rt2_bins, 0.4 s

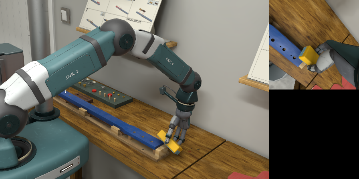R 133 553 925, 2 -66 -75, -5 75 -67, 43, tips 12 19 124, 21 76 125, 4 78 125. Base. Camera 722 -249 1547, -64 66 -39, 70 71 5

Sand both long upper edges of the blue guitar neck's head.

0 123 128 127 128 128 131 181 128 128 128 128 128 128 128 128 127 128 128 128
